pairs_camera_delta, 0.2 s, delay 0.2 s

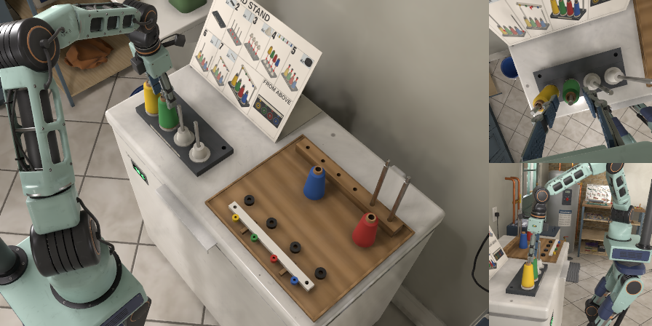R -222 -188 1430, 8 53 85, 63 63 -45, 58. Base. Camera 1209, -1 -58 -82

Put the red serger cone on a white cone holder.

position x=+32 y=-23 z=-72 rotation rx=-0.1 ry=+0.0 rz=+0.0 | base forward=+0 left=+0 turn_left=+0.0
